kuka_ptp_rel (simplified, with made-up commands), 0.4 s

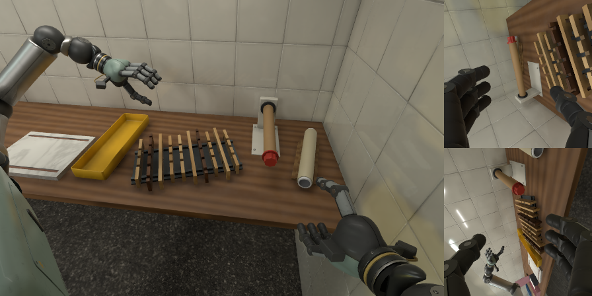R joints 18 96 -8 117 -26 33 -84, 544 -278 255, 51 78 -37, -32 -22 -92, 81, tips 0 -54 145, 23 45 146, 0 45 146, -23 45 146. L joints 63 82 -25 108 -67 33 66, 531 319 312, 51 -71 -48, -8 52 -85, 81, tips 0 54 146, 23 -45 147, 0 -45 147, -23 -45 147. Torso joints 625. Base. Camera 206 -361 630, 55 57 -61, 73 -69 0

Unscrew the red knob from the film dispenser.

R: PTP_REL {A1 -1.69, A2 -6.81, A3 -4.81, A4 -0.43, A5 7.61, A6 -6.82, A7 35.69}
R: GRIP(64.1)
R: SET_thumb({thumb_x 0.0, thumb_y 8.2, thumb_z 0.0})
R: SET_index({index_x 0.0, index_y -8.3, index_z -0.1})
R: SET_middle({middle_x 0.0, middle_y -8.3, middle_z -0.1})
R: SET_ring({ring_x 0.0, ring_y -8.3, ring_z -0.1})
L: PTP_REL {A1 7.80, A2 -14.00, A3 -10.13, A4 -9.78, A5 -0.71, A6 -11.50, A7 -46.27}
L: GRIP(59.3)
L: SET_thumb({thumb_x 0.0, thumb_y -15.0, thumb_z -0.6})
L: SET_index({index_x 0.0, index_y 12.1, index_z -1.0})
L: SET_middle({middle_x 0.0, middle_y 12.1, middle_z -1.0})
L: SET_ring({ring_x 0.0, ring_y 12.1, ring_z -1.0})
